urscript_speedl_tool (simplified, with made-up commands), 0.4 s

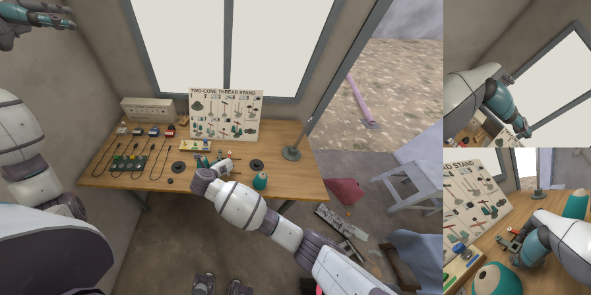R -9 719 476, -18 74 65, 96 1 27, 22, tips 22 28 153, 22 87 154, 8 54 93. L -429 116 558, 83 15 53, 53 5 -85, 85, tips 21 14 152, 22 -129 153, 8 -55 93. Base. Camera 751, 0 78 63, 100 0 0

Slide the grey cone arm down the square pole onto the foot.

right: speedl(in_tool([0.001, 0.001, 0.002, 0.00, 0.00, 0.00]), a=5)
right: rq_move(216)
right: set_thumb([0.000, 0.009, 0.000])
right: set_index([0.003, -0.009, 0.000])
right: set_middle([0.000, 0.000, 0.000])
left: speedl(in_tool([0.000, 0.000, 0.000, 0.00, 0.00, 0.00]), a=5)
left: rq_move(73)
left: set_thumb([0.000, 0.000, 0.000])
left: set_index([0.000, 0.000, 0.000])
left: set_middle([0.000, 0.000, 0.000])
set_base([0.000, 0.000, 0.000])
